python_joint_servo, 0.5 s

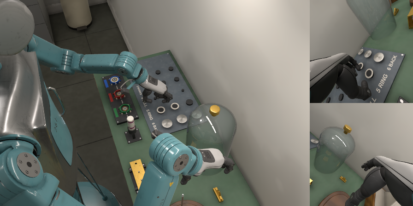R joints 36 32 -7 125 32 -109 25, 478 -284 218, 0 0 -100, 100 0 0, 96, tips 15 -12 123, 21 106 124, 4 106 125. L joints 28 25 -36 109 22 -75 21, 485 129 39, 0 0 -100, -93 37 0, 22, tips 17 -21 106, 16 -73 108, 6 -43 74. Torso joints 325. Base. Camera 261 -584 955, 18 61 -77, 94 -33 -4
right.servo_j([0.627, 0.559, -0.127, 2.187, 0.561, -1.902, 0.428])
right.gripper.move(0.096)
right.move_thumb(0.015, -0.012, 0.123)
right.move_index(0.021, 0.106, 0.124)
right.move_middle(0.004, 0.106, 0.125)
left.servo_j([0.487, 0.442, -0.632, 1.899, 0.378, -1.302, 0.365])
left.gripper.move(0.022)
left.move_thumb(0.017, -0.021, 0.106)
left.move_index(0.016, -0.073, 0.108)
left.move_middle(0.006, -0.043, 0.074)
torso.move(0.325)
base.move(0.000, 0.000, 0.000)

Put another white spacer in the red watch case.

right.servo_j([0.625, 0.559, -0.125, 2.186, 0.563, -1.901, 0.427])
left.servo_j([0.488, 0.380, -0.662, 1.807, 0.306, -1.247, 0.388])
left.move_thumb(0.016, -0.021, 0.106)
left.move_index(0.016, -0.072, 0.108)
left.move_middle(0.006, -0.043, 0.073)
